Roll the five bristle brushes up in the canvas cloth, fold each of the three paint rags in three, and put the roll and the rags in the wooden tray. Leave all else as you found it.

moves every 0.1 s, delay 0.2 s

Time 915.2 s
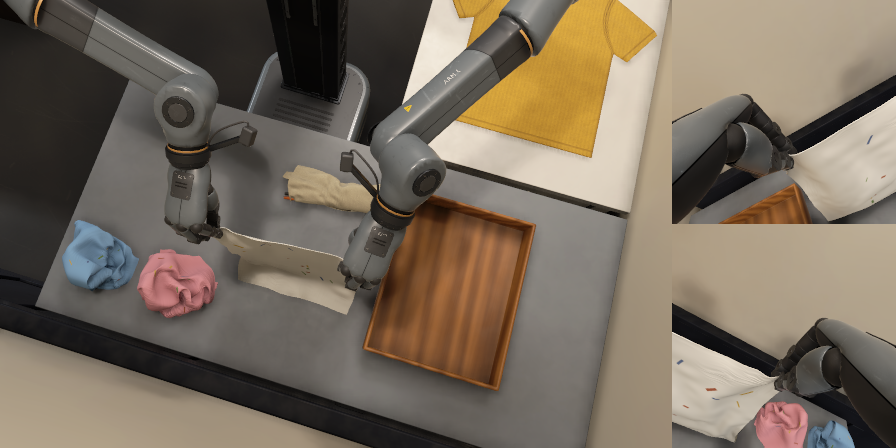C578 R452705292512597478472482406000t515543624i524551625m506551626r487548621e380645378 L507706275478597488528518594000t514459624i524451624m506448626r487452621e580649373

R503513511 L503513511
R503513511 L503513511
R503513511 L503513511
R504513511e500504500 L503513511
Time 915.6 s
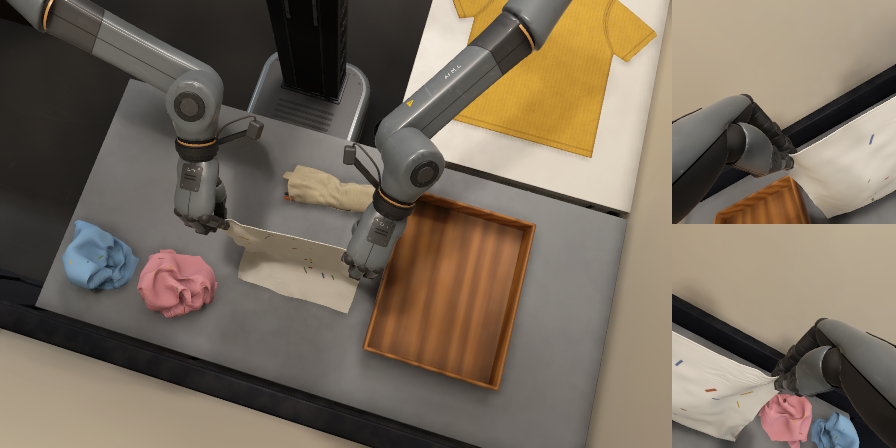C578 R453711296512597478472482406000t515543624i524551625m506551626r487548621e379649379 L508712280479597488528518594000t514459624i524451624m506448626r487452621e582650376

R504514511 L503513511
R504512510500500501500 L503513511
R503513511 L503513511
R503514512 L503513511
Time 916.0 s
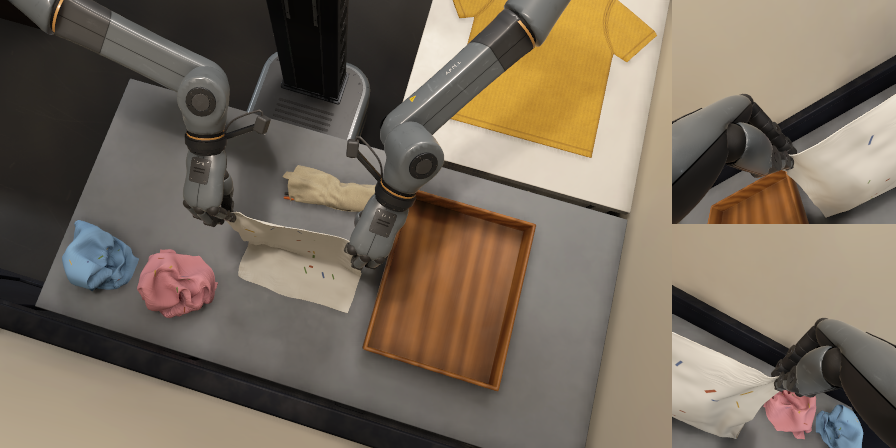C578 R455716301512597478472482406000t515543624i524551625m506551626r487548621e378652379 L509718285479597488528518594000t514459624i524451624m506448626r487452621e584651379

R503513511 L503513511
R503512510 L503512510
R503510508 L503510508
R502507506 L502507506
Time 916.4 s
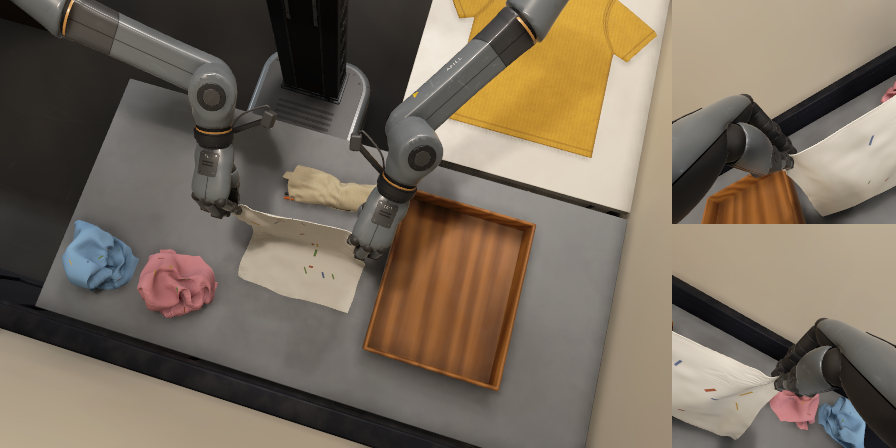C578 R456722306511597478472482406000t515543624i524551625m506551626r487548621e379655379 L511724290479597488528518594000t514459624i524451624m506448626r487452621e585652382

R501504504 L501504504
R500502502
hold
hold
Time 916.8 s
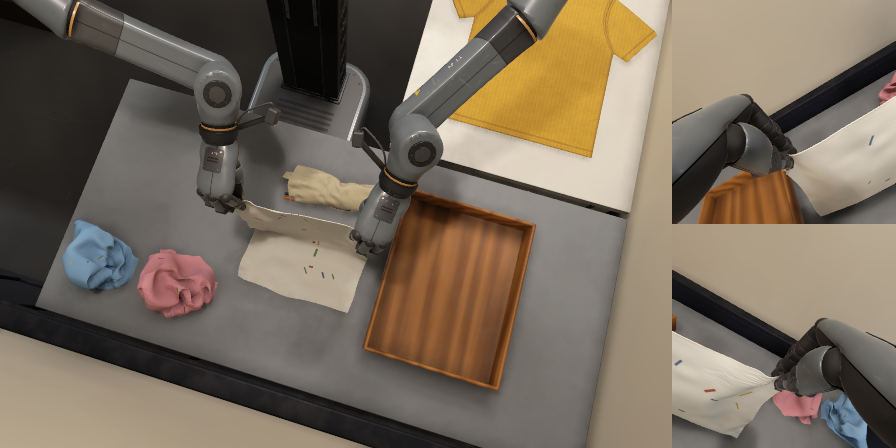C578 R457725308511597478472482406000t515543624i524551625m506551626r487548621e379658380 L512727292479597488528518594000t514459624i524451624m506448626r487452621e586653384

L500500500
hold
hold
hold
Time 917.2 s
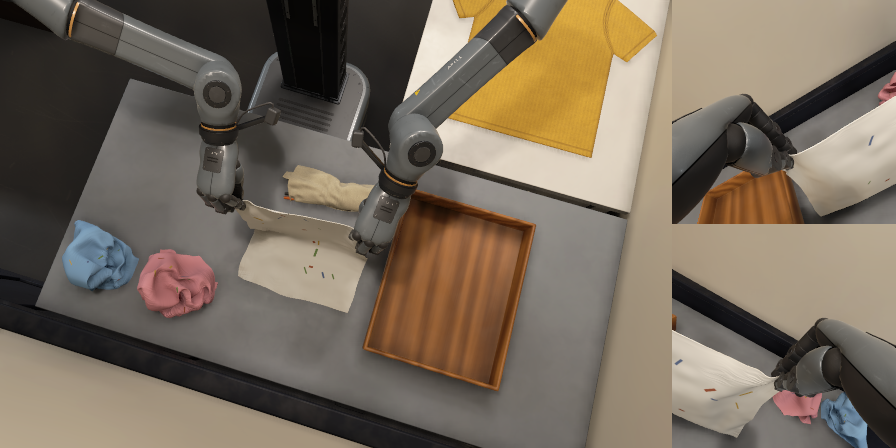C578 R457725308511597478472482406000t515543624i524551625m506551626r487548621e379658380 L512727292479597488528518594000t514459624i524451624m506448626r487452621e586653384

hold
hold
hold
hold
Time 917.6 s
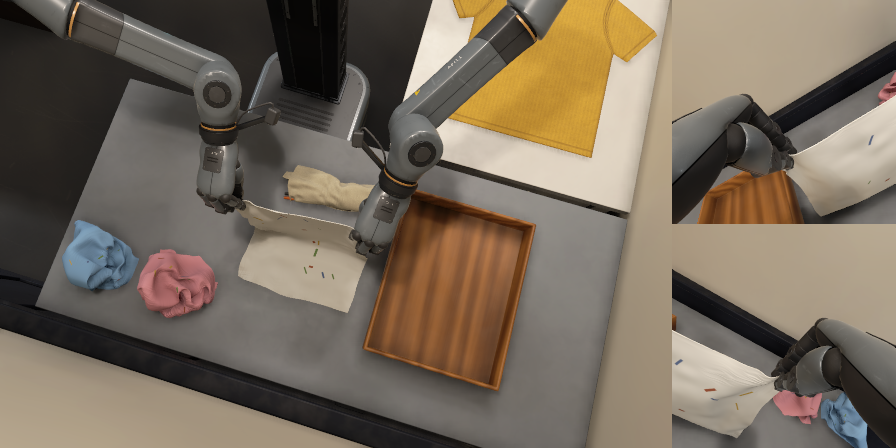C578 R457725308511597478472482406000t515543624i524551625m506551626r487548621e379658380 L512727292479597488528518594000t514459624i524451624m506448626r487452621e586653384

hold
R499501499 L499501499
R499502497 L499502497
R498504495e502498499 L499504494
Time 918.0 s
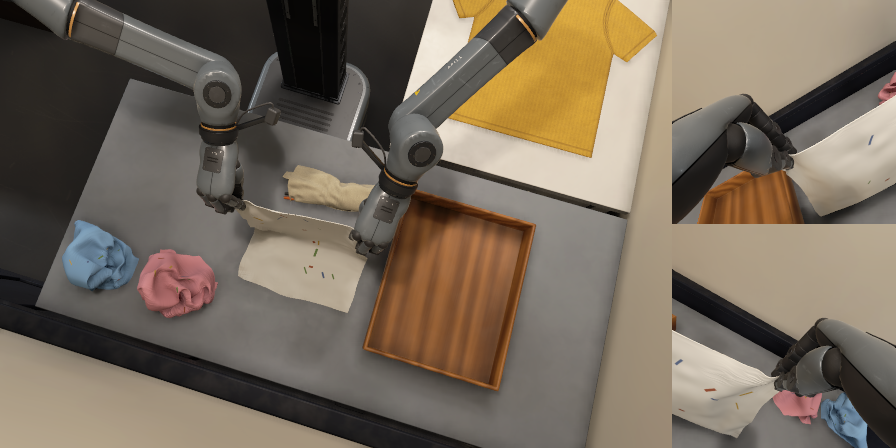C578 R457725308511597478472482406000t515543624i524551625m506551626r487548621e379658380 L512727292479597488528518594000t514459624i524451624m506448626r487452621e586653384

R497506492 L498506492
R497507490 L497508490
R497509490 L496508489
R496509489 L496508489
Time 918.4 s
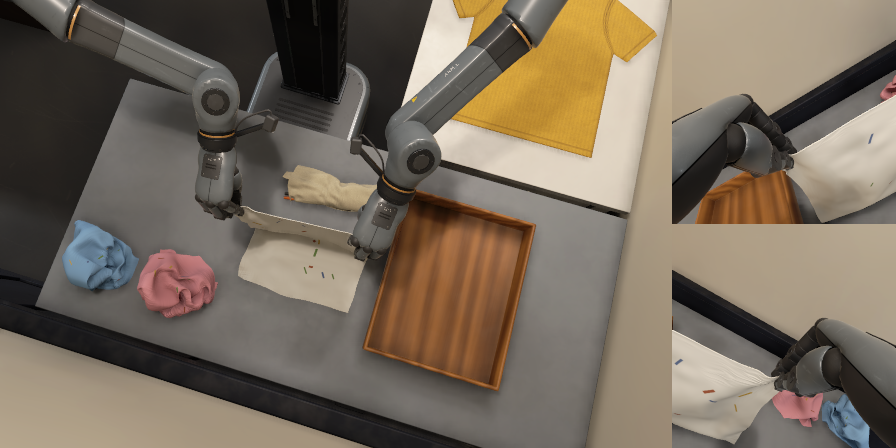C578 R456727305511597478472482406000t515543624i524551625m506551626r487548621e379657379 L511729289479597488528517594000t514459624i524451624m506448626r487452621e585656382

R496509489 L497509489
R496509489 L497510489
R497510490 L497510490
R497511491 L497510490
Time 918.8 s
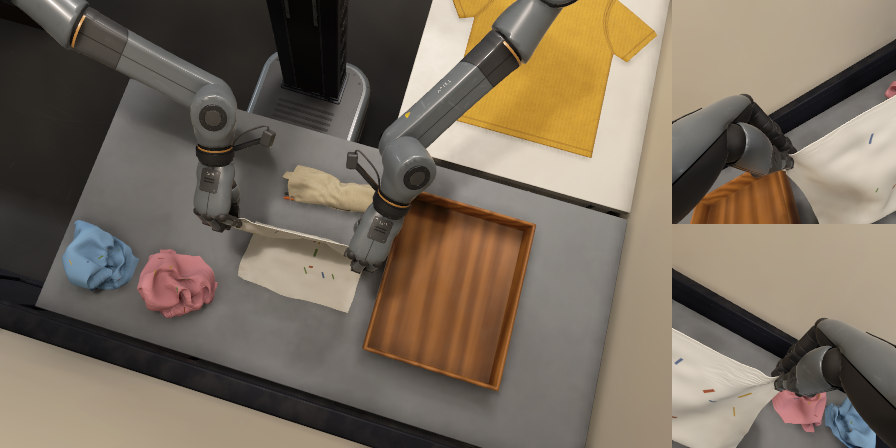C578 R454731300511597478472482406000t515543624i524551625m506551626r487548621e381660379 L509733284479597489528517594000t514459624i524451624m506448626r487452621e582662379

R496511490 L497510490
R497510490e506504498 L497510490
R497510491e506503498 L497511490
R496510490e505504499 L497510490
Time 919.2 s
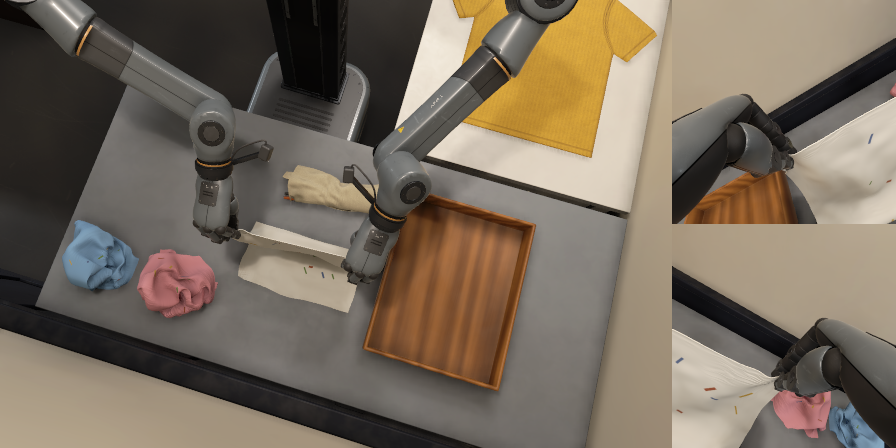C578 R453736296511597478472482406000t515543624i524551625m506551626r487548621e383663379 L508737279479597488528517594000t514459624i524451624m506448626r487452621e579667376

R497511490 L497509490
R497511491 L497510491
R496511491 L497510490
R497510490 L497511490
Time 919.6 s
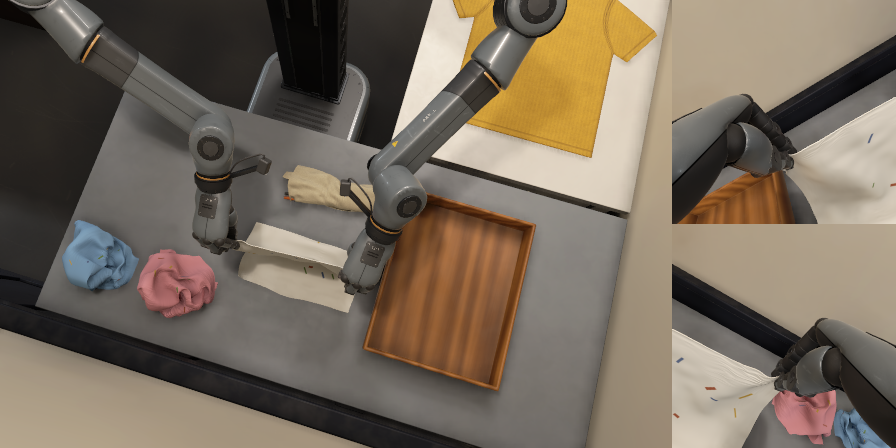C578 R452741291512597478472482406000t515543624i524551625m506551626r487548621e386665378 L507742275479597489528517594000t514459624i524451624m506448626r487452621e576671373

R497510490 L497510490
R497510490 L497510490
R496510490 L497510489
R496510490500500500500 L497510489
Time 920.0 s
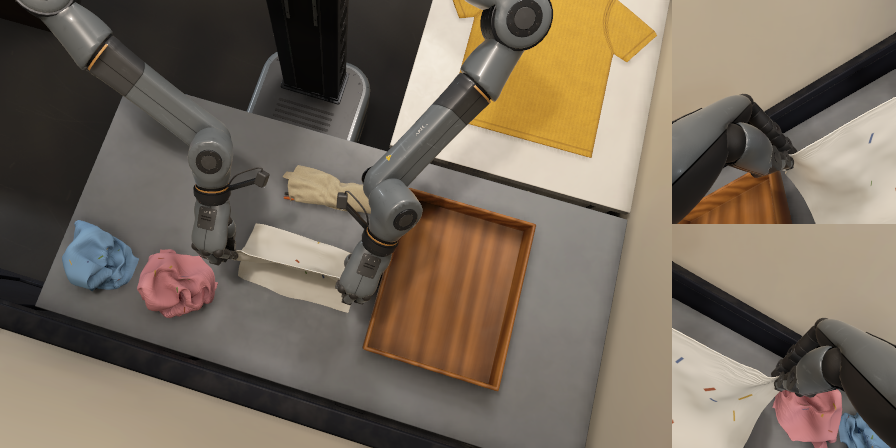C578 R451746287512597478472482406000t515543624i524551625m506551626r487548621e389668378 L505747271479597489528517594000t514459624i524451624m506448626r487452621e572675370

R497510491 L497510491
R497509492 L497508491
R497507493 L498507493
R498505495 L498505495
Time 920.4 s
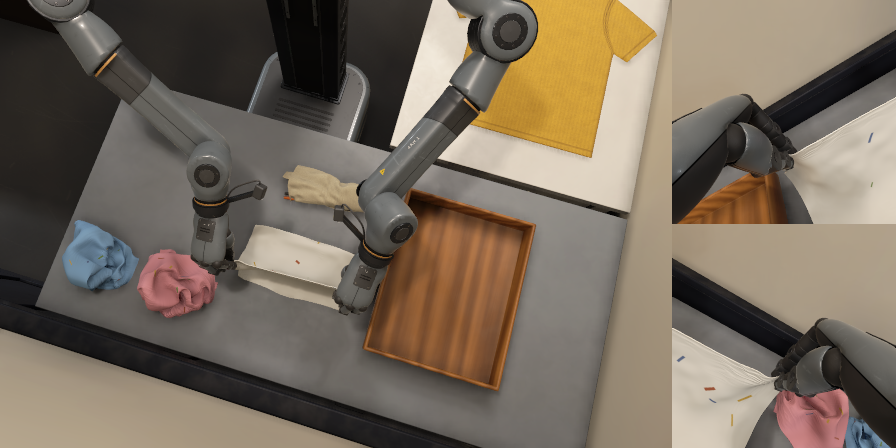C578 R449750282512597479472483406000t515543624i524551625m506551626r487548621e393671377 L504752266479597489528517594000t514459624i524451624m506448626r487452621e567678366

R499503497 L499503496
R499501498
hold
hold
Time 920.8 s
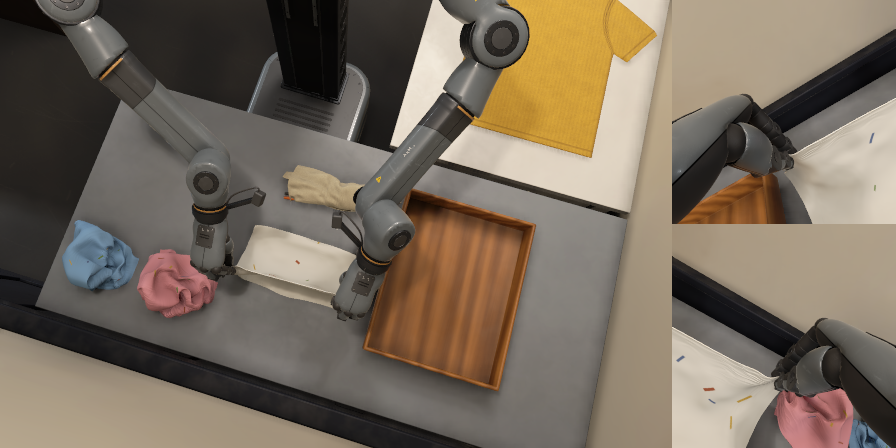C578 R448752280512597479472483406000t515543624i524551625m506551626r487548621e396673378 L503754264479597489528517594000t514459624i524451624m506448626r487452621e564680364

hold
R499501499 L500501499
R499503498 L500503498
R499506497e505501500 L499506497
R499508497e507501499 L499507497
R500508500499500500500e503504502 L500508500499500501500
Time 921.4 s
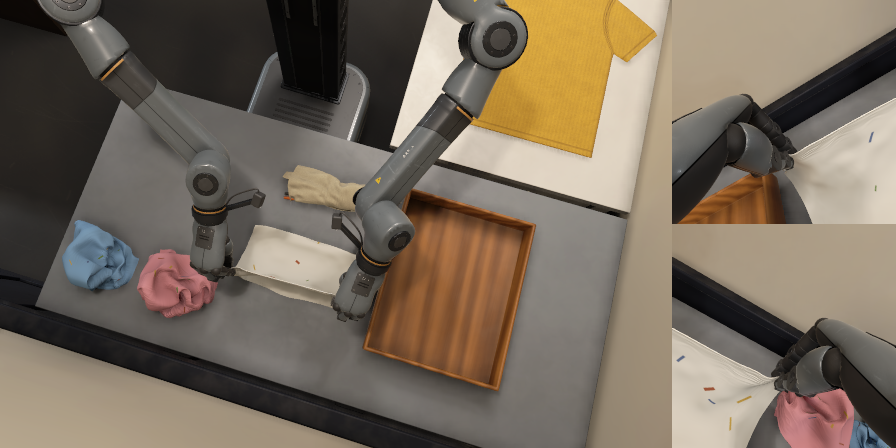C578 R448753280512597478472482406000t515543624i524551625m506551626r487548621e396674378 L503754263479597488528517594000t514459624i524451624m506448626r487452621e564680364

R501508505 L501508505498500501500
R502508509498500501500 L503508508498500500500
R503508511 L503508510498500500500
R503509511498500500500 L503509511498500501500
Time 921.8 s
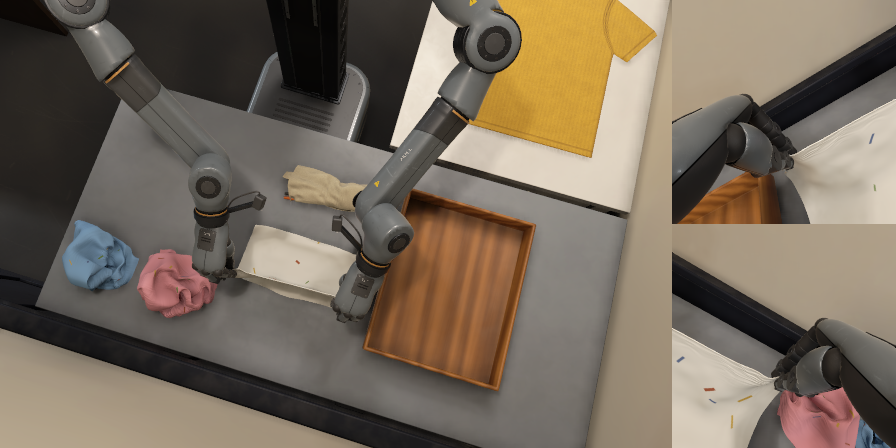C578 R448757280512597478472482406000t515543624i524551625m506551626r487548621e398676378 L503758263478597487528519594000t514459624i524451624m506448626r487452621e562683365

R503509510498500500500 L503509510498500501500
R503509510498500501500 L502509510498500501500
R503509510498500501500 L502509510498500501500
R503509510498500501500 L502509510498500501500
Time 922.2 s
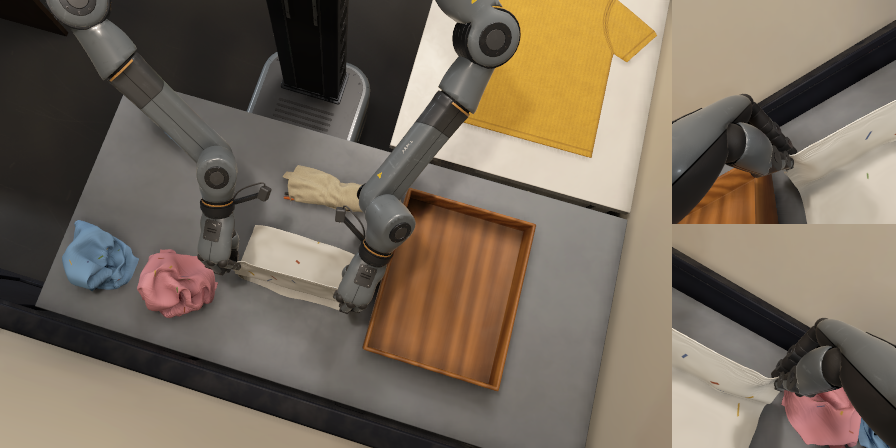C578 R450760284511596475472479406000t515543624i524551625m506551626r487548621e397679380 L505762268477596484528522594000t514459624i524451624m506448626r487452621e564688370

R503509510497500501500 L503509510497500500500
R503509510497500500500 L503509510497500500500
R503509510498500500500e500505503 L503509510498500501500
R502509509498500501500e501504502 L502509509498500501500
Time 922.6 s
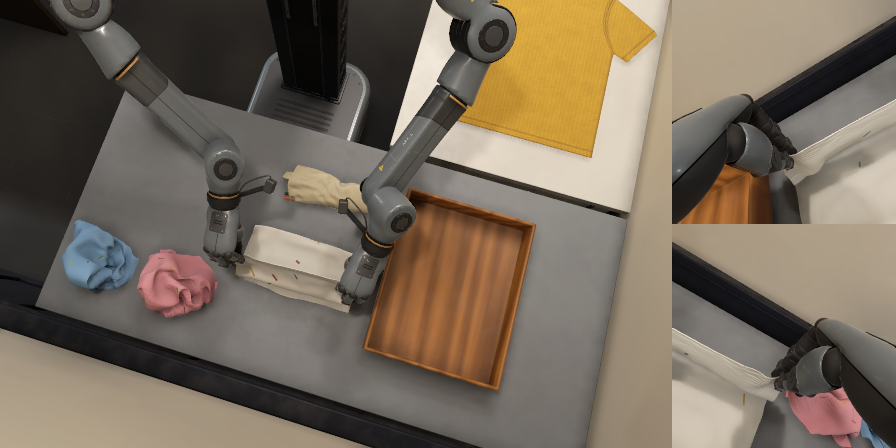C578 R451764288509595471473475407000t515543624i524551625m506551626r487548621e396682381 L506766272476595481527525593000t514459624i524451624m506448626r487452621e564694376

R503510510498500501500e501506503 L502509509497500501500
R503510510497500501500 L503509510497500501500
R503509510497500501500 L503510510497500501500
R503509510498500501500 L503509509
